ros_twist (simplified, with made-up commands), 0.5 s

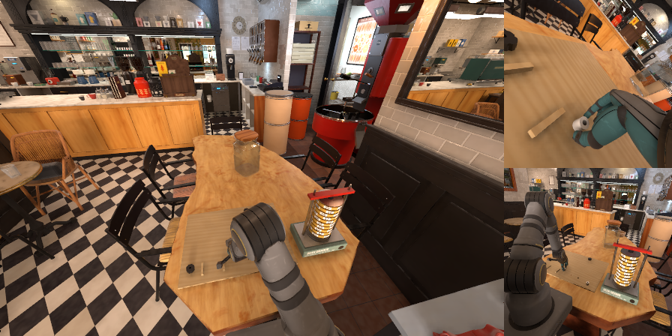R 469 147 26, 0 0 -100, 98 18 0, 15, tips 13 20 104, 13 59 105, 5 36 62. Base. Camera 27 142 788, 81 -17 -56, -20 -98 0

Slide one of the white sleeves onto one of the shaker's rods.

twist: {linear: {x: -0.001, y: 0.000, z: 0.001}, angular: {x: 0.00, y: 0.00, z: 0.00}}
gripper: {position: 0.012}
thumb: {thumb_x: 0.000, thumb_y: 0.009, thumb_z: 0.000}
index: {index_x: 0.001, index_y: -0.008, index_z: 0.000}
middle: {middle_x: 0.000, middle_y: 0.000, middle_z: 0.000}
cmd_vel: {linear: {x: 0.000, y: 0.000}, angular: {z: 0.000}}
